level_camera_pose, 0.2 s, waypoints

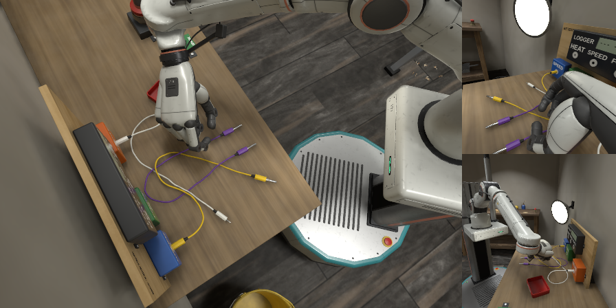R 7 685 287, 45 86 -22, -24 -12 -96, 11, tips 24 43 155, 25 90 157, 9 61 106, -14 57 94, -30 56 85. Base. Camera 745, 8 94 33, 100 -9 0
R502671322545586478476488404011t500500500i500500500m500500500r500500500l500500500 B500500500

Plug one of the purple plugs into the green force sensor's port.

R502672324545589492498492400011i499500500
